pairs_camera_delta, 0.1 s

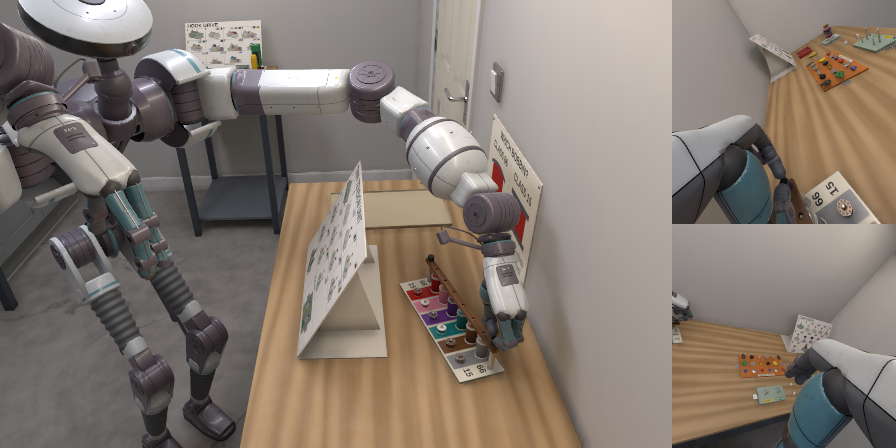R -278 21 693, 5 84 53, 77 31 -56, 119, tips 21 -14 152, 30 130 154, 6 130 155. L 317 229 1038, 5 87 48, -19 -47 86, 0, tips 24 -43 133, 27 -72 135, 9 -55 85. Base. Camera 1643, -4 -85 -53

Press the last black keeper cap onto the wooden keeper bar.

R: position x=+0 y=+0 z=+0 index index_x=+0 index_y=+0 index_z=+0 middle middle_x=+0 middle_y=+0 middle_z=+0 | L: position x=+0 y=+1 z=+1 grip=-1 thumb thumb_x=+0 thumb_y=-3 thumb_z=-1 index index_x=+0 index_y=+2 index_z=-1 middle middle_x=+0 middle_y=+0 middle_z=-1 | base forward=+0 left=+0 turn_left=+0.0
